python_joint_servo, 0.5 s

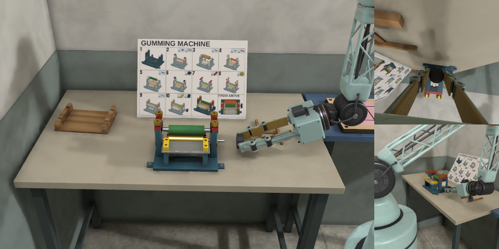R joints 96 53 132 86 67 -6, 289 -547 877, 93 0 -38, 0 100 0, 50. Torso joints 98. Base. Camera 468 509 1627, 1 -84 -55, -100 -2 1
arm.servo_j([1.669, 0.930, 2.300, 1.506, 1.176, -0.098])
arm.gripper.move(0.050)
torso.move(0.098)
base.move(0.000, 0.000, 0.000)

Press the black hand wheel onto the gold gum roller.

arm.servo_j([1.609, 0.930, 2.307, 1.570, 1.182, -0.105])
arm.gripper.move(0.041)
